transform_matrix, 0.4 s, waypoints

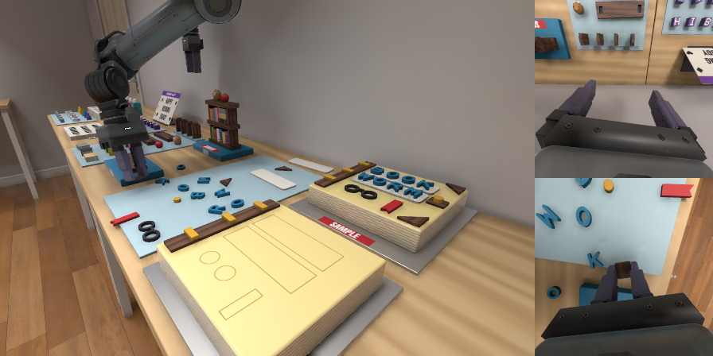R 114 -121 44, 8 -23 -97, -88 -48 4, 25. L 430 405 267, 0 0 -100, 0 100 0, 94. Base. Camera 89 -811 287, 45 80 -39, 87 -50 -1
right matrix: 0.476 -0.876 0.079 0.114 -0.846 -0.481 -0.230 -0.121 0.240 0.043 -0.970 0.044; gripper: 0.025
left matrix: -1.000 0.000 0.001 0.430 0.000 1.000 0.000 0.405 -0.001 0.000 -1.000 0.267; gripper: 0.094
base: 0.000 0.000 0.000

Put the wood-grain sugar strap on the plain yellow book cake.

right matrix: 0.395 -0.918 0.040 0.154 -0.902 -0.395 -0.174 -0.275 0.176 0.033 -0.984 0.076; gripper: 0.023
left matrix: -1.000 0.000 0.000 0.430 0.000 1.000 0.000 0.405 0.000 0.000 -1.000 0.267
